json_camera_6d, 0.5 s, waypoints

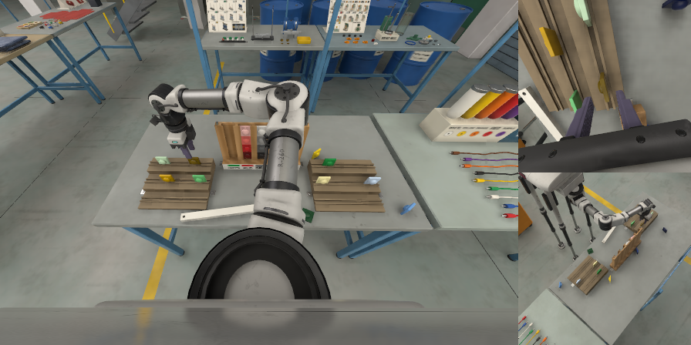R -273 -83 682, 0 58 81, 2 -81 58, 36. Base. Head 0 54. Camera 644, 0 -58 -81
{"arm": {"position": [-0.273, -0.083, 0.682], "rotation": [-1.000, -0.015, 0.014, 0.020, -0.813, 0.582], "gripper": 0.036}, "base": [0.000, 0.000, 0.000], "head": [0.001, 0.950]}

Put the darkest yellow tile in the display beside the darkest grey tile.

{"arm": {"position": [-0.273, -0.070, 0.701], "rotation": [-1.000, -0.016, 0.011, 0.020, -0.814, 0.581], "gripper": 0.036}, "base": [0.000, 0.000, 0.000], "head": [0.002, 0.950]}
